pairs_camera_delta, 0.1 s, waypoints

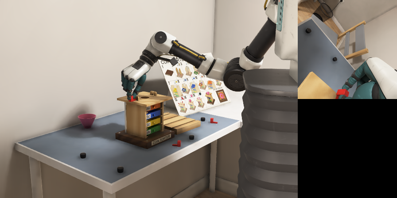R -67 -11 1377, -24 88 42, -66 17 -73, 1, tips 15 34 124, 16 56 126, 6 45 65, -10 41 57, -22 42 52. Base. Camera 516, -1 -97 -24

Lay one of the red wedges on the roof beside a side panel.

position x=+0 y=+0 z=+1 rotation rx=-0.5 ry=+0.3 rz=-0.5 grip=-1 thumb thumb_x=+2 thumb_y=+14 thumb_z=-4 index index_x=+2 index_y=-14 index_z=-5 middle middle_x=+0 middle_y=+0 middle_z=+1 ring ring_x=+1 ring_y=-1 ring_z=+1 little little_x=+1 little_y=-1 little_z=+0 | base forward=+0 left=+0 turn_left=+0.0
